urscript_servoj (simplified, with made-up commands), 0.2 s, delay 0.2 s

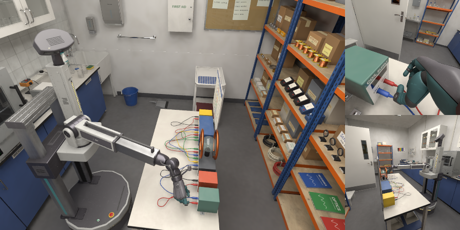R joints 22 88 251 -33 -54 91, 833 -386 68, 47 -2 -88, -4 -100 0, 10, tips 17 27 104, 18 69 105, 6 36 87, -9 31 78, -18 32 69. Torso joints 611. Base. Camera 772 -1040 1152, -5 81 -59, 100 6 1
servoj([0.3789, 1.5381, 0.251, -0.5725, -0.9499, 1.5934])
rq_move(227)
set_thumb([0.017, 0.027, 0.104])
set_index([0.018, 0.069, 0.105])
set_middle([0.006, 0.036, 0.087])
set_ring([-0.009, 0.031, 0.078])
set_little([-0.018, 0.032, 0.069])
set_torso([0.611])
set_base([0.000, 0.000, 0.0000])

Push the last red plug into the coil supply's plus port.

servoj([0.4077, 1.5825, 0.195, -0.5391, -0.9725, 1.5352])
rq_move(168)
set_thumb([0.015, 0.012, 0.111])
set_index([0.015, 0.084, 0.112])
set_ring([-0.009, 0.031, 0.077])
set_little([-0.018, 0.033, 0.070])
